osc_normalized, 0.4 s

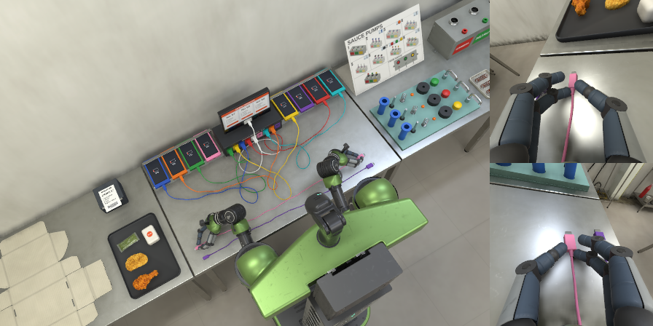R 396 -450 778, -20 -83 -52, -96 5 28, 12, tips 0 -15 147, 12 18 146, -12 10 144. L 393 375 778, -29 81 -51, 94 13 -32, 9, tips 0 13 146, 12 -18 146, -12 -7 142. Base. Camera -215 277 2608, 42 -13 -90, -47 -88 -10

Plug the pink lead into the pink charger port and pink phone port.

[0.191, 0.083, 0.345, -0.003, 0.000, 0.131, 1.00, 0.000, 0.000, 0.000, 0.000, 0.000, 0.000, 0.000, 0.000, 0.000, 0.218, -0.096, 0.359, 0.013, 0.002, -0.175, 1.00, 0.000, 0.000, 0.000, 0.000, 0.000, 0.000, 0.000, 0.000, 0.000, 0.000, 0.000, 0.000]
